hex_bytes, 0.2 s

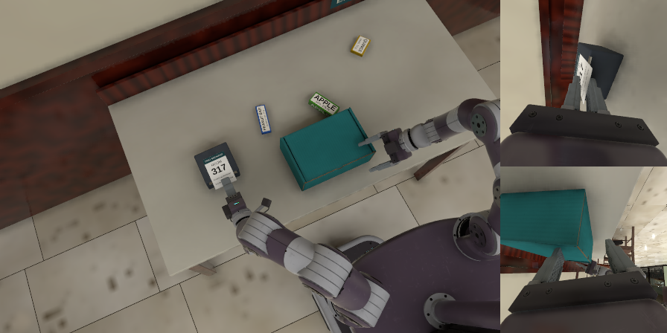R 312 1245 434, -72 69 -10, 37 25 -90, 78. L -146 1265 356, -40 25 88, 10 97 -23, 16. Base. Camera 2119, -5 95 31, 100 6 0

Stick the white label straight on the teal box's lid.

80C80580A8008008002AB800800800800800800FFB800800800
